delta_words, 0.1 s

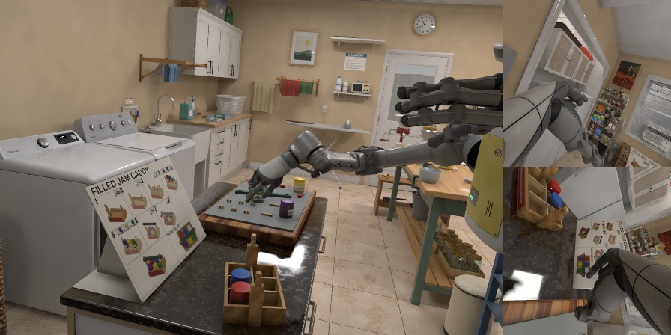R 51 373 1162, -36 86 35, -73 -3 -68, 40, tips 12 12 134, 16 89 135, 7 47 80, -11 43 71. L 220 30 467, -76 34 56, 65 40 64, 104, tips 9 10 133, 25 -112 135, 6 -113 135, -11 -113 131. Base. Camera 1465, 2 23 97, 100 -9 0

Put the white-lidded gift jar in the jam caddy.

R right 5 down 1 away 59 tipaway 1 cw 1 tipleft 1 open 1t500500500i500500500m500501499r500500500 L tipaway 0 B500500500
